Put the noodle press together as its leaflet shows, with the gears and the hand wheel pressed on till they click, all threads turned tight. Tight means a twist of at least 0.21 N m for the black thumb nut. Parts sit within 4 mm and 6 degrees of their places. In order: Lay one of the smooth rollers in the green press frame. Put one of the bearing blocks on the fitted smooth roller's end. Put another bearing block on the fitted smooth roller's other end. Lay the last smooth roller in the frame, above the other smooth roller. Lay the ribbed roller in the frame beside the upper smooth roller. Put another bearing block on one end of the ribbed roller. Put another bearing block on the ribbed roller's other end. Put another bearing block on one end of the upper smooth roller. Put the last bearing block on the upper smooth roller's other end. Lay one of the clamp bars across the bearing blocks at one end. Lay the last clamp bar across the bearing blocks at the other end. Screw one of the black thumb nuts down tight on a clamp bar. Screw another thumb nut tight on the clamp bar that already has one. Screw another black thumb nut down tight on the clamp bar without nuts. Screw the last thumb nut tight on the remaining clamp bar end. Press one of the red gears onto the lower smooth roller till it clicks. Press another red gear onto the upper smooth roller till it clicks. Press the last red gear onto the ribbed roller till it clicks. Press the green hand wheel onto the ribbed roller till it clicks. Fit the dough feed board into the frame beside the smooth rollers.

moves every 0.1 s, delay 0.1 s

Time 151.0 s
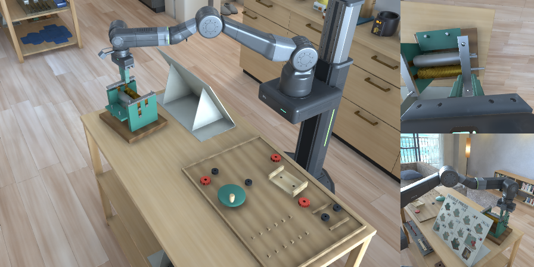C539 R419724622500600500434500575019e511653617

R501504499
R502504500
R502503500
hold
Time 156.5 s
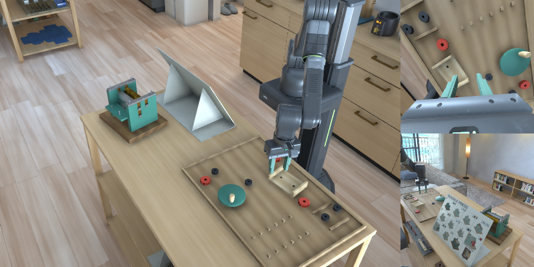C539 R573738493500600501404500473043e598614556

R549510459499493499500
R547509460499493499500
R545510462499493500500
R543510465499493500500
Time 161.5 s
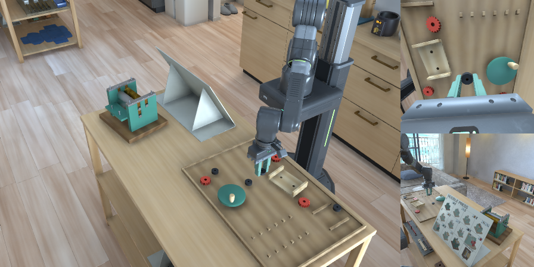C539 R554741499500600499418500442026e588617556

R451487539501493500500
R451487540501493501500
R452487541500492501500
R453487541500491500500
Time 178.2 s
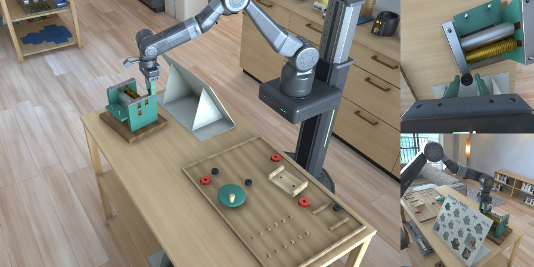C539 R450724599501600500453500588035e532622606

R501499500500442500500
R501499500500442501500
R501499500500442501500
R502499500500443500500
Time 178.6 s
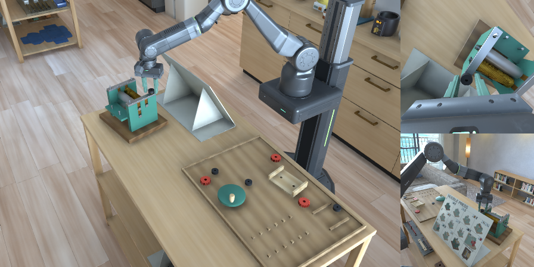C539 R449724599500600500400500509035e532622606

R502499500501443500500
R501499500500442500500
R501499500500444500500
R501499500500453500500
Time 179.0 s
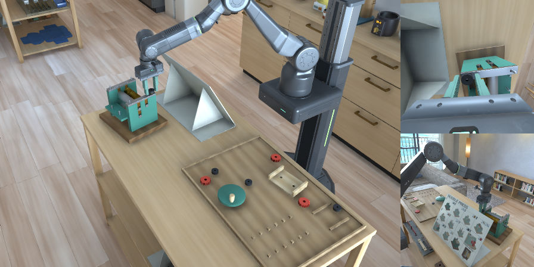C539 R450724599500600501422500438035e532622606

R501499499500464501482
R501499500500480501500
R502499500500493500500
hold
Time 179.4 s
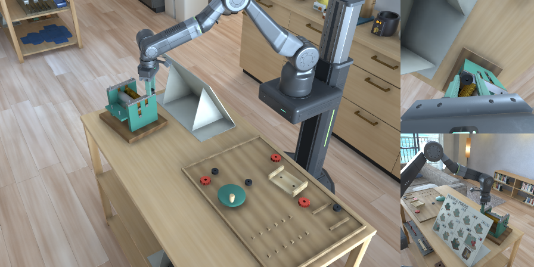C539 R450724599499600500476500403027e532622606

hold
hold
R501499500500525500500
R501499500500549500490
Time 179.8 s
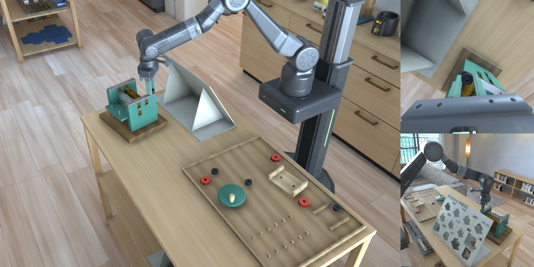C539 R450724599500600500472500404025e532622606

R501499500500558500500
R501499500500558500500
R501499500500558500500
R501499500500559500500
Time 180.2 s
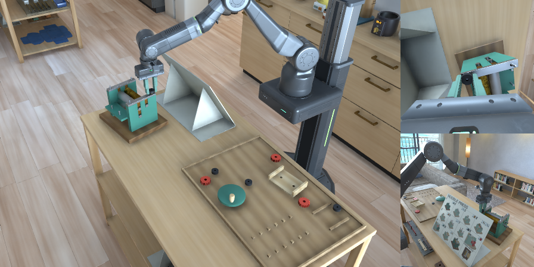C539 R450724599500600500409500459025e532622606

R501499500500559500500
R500500499500558500500
R500500499500558500500
R500500499500559501500
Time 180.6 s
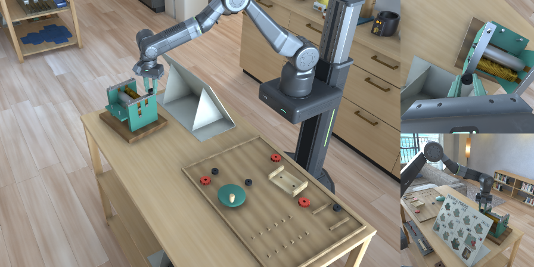C539 R450724599501600501410500544025e532622606

R500500500500559501500
R499500500500558501500
R499500500500558501500
R499500500500559501500
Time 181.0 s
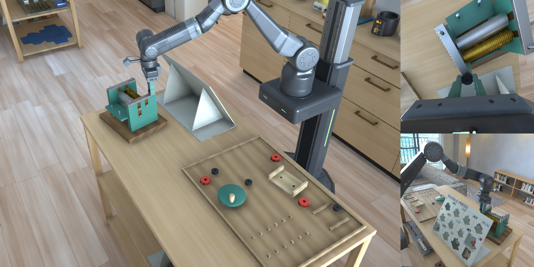C539 R450724599501600500477500597025e532622606

R499500500500559501500
R499500500500558501500
R499500501500558501500
R499500501500558501500
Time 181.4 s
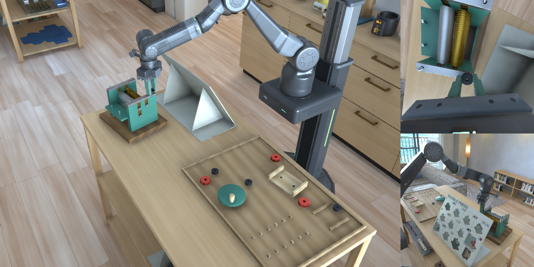C539 R450724599501600500552500585025e532622606

R499500501500559501500
R499500501500559501500
R500500501500558501500
R500500502500558501500
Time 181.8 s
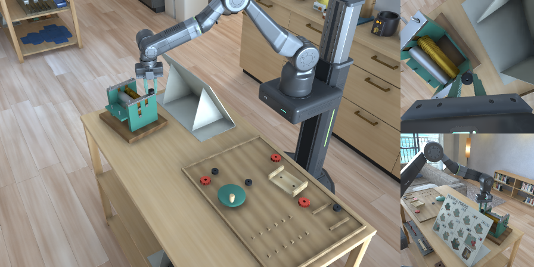C539 R450724598501600499600499503025e532622606

R500500502500559501500
R500500502501557501500
R501500502501545500500
R501500501501531500510
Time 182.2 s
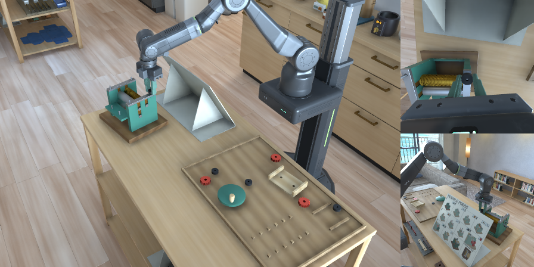C539 R450724598500600499569499427025e532622606

R501500501501516500500
R501500501501505500500
hold
hold
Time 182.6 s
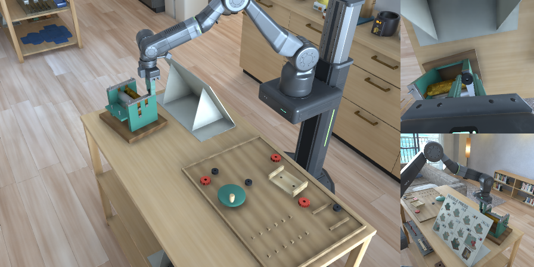C539 R450724599500600499552499414031e532622606

hold
R501499500500496500500
R501499500500476500500
R501499500500454501500
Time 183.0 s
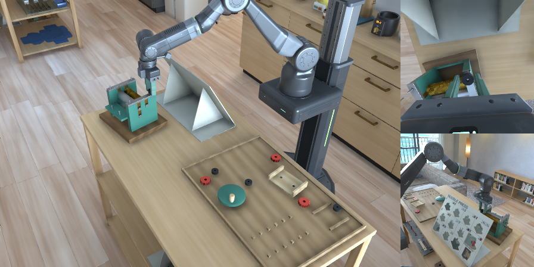C539 R449724599500600500558500418035e532623606

R502498500500444501500
R502498500500442500500
R501499500500442500500
R501500500500443500500
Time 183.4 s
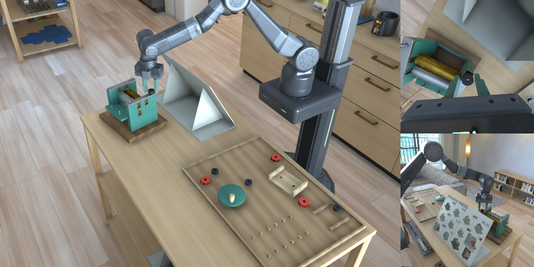C539 R450724599500600500599500488035e532622606

R501499500500443500500
R501499500500442500500
R501499500500442500500
R502499500500442500500
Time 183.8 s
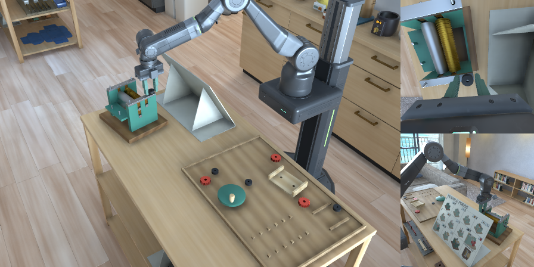C539 R450724599500600499573500568035e532622606

R502499500500442500500
R501499500500442500500
R501499500500442501500
R501499500500442501500
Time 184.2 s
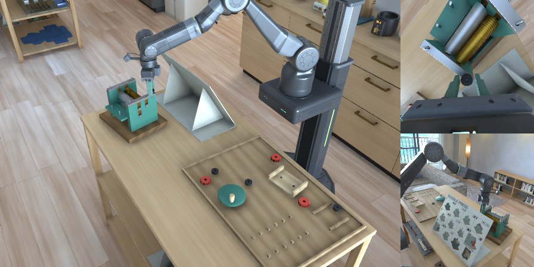C539 R450724599501600499494501600035e531623606

R501499499501442500500
R501499499501442500500
R501499500500443500500
R501499501500443500500
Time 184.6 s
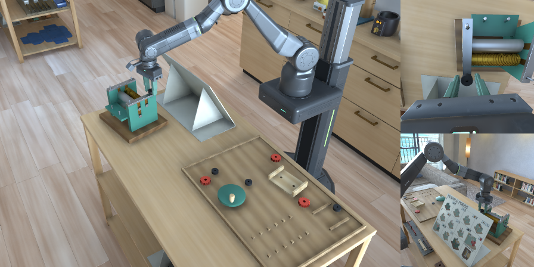C539 R450724599500600500420500560035e532623606

R501499500500442500500
R501499499500442500500
R501499500500442500500
R501499500500442501500
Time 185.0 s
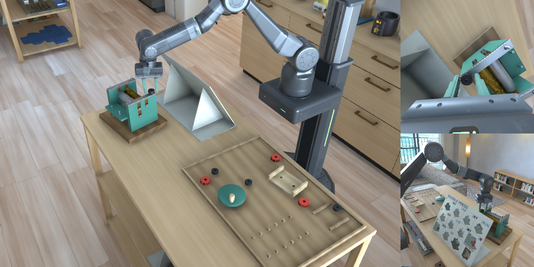C539 R449724599501600500403501477035e531623606

R501499500500442501500
R502499500500444500500
R502499500500453500500
R501499500500464500482
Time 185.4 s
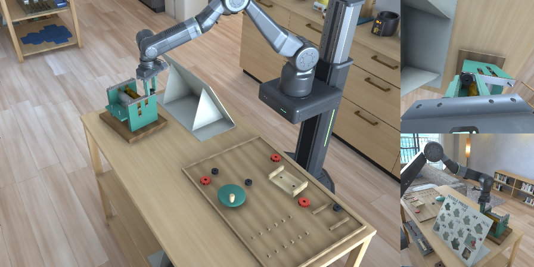C539 R450724599500600500453500412035e532622606

R501499500500480500500
hold
hold
hold
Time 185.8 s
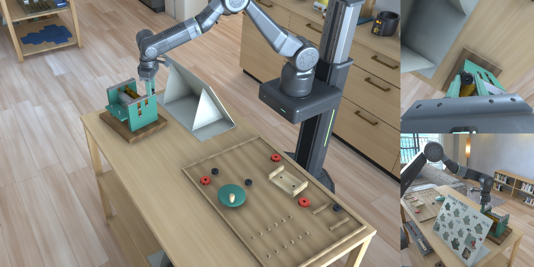C539 R449724599500600500476500403032e532622606

hold
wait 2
R502499500500524500500
R502499500500549500500
R501499500500558500500
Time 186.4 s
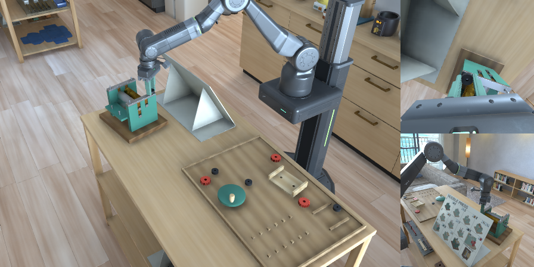C539 R449724599500600500453500412025e532622606

R501499500500558500500
R501499500500558500500
R501499500500558500500
R501499499500559500500
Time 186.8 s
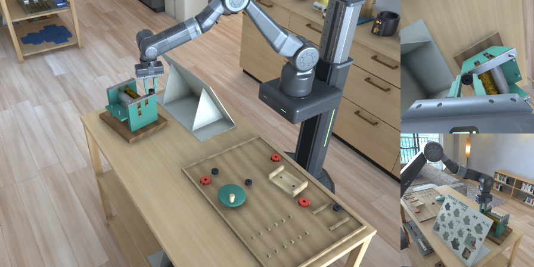C539 R450724599500600500402500480025e532622606

R500499499500559500500
R500499499500558500500
R500499499500558500500
R500499499500559500500
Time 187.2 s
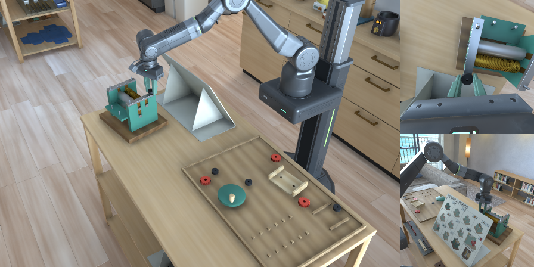C539 R450724599501600500422500563025e532623606

R499499500500559500500
R499499500500558501500
R499499500500558501500
R499499500500559501500
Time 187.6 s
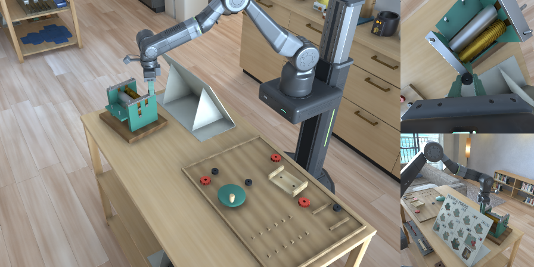C539 R450724599501600500499500600025e532623606

R499499500500559501500
R499499501500558501500
R499499501500558500500
R499499501500558500500
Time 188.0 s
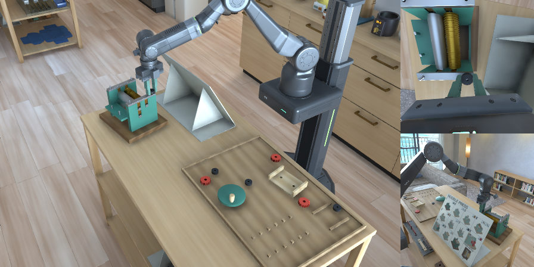C539 R450724598501600499577500564025e532622606

R499499501500559500500
R500499502500559500500
R500500502500558500500
R500500502500558500500
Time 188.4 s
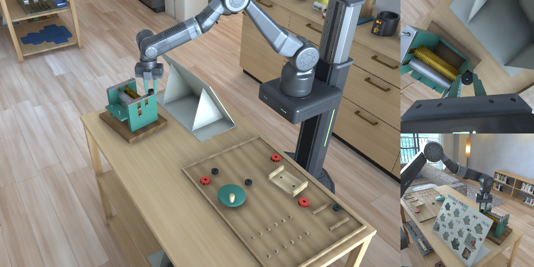C539 R450724598500600499598500481025e532622606

R500500502500556500500
R501500502500545500500
R501499502500532500510
R501499501500517500500
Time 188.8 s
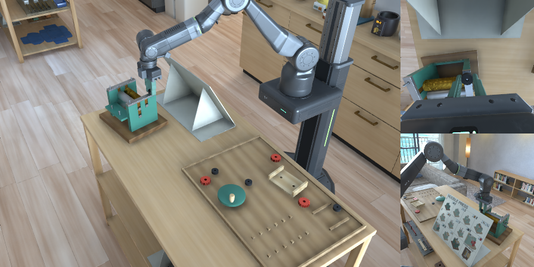C539 R450724598500600500560500420025e532622606

hold
hold
R501500501500496500500
R501500500500475500500
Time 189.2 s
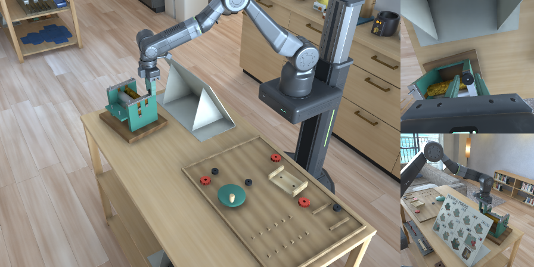C539 R449724599500600500552500415035e532622606

R501499500500453500500
R502499500500443500500
R502499500500441500500
R501499499500441500500
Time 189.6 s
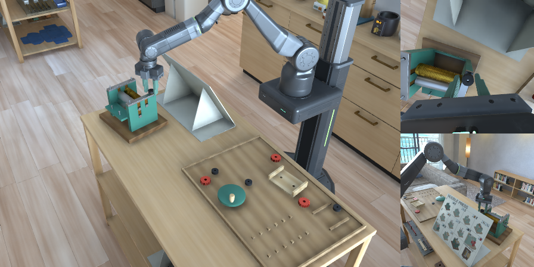C539 R450724599500600499595500468035e532622606

R501499499500441501500
R501499500500441501500
R501498500500441500500
R501499500500441500500
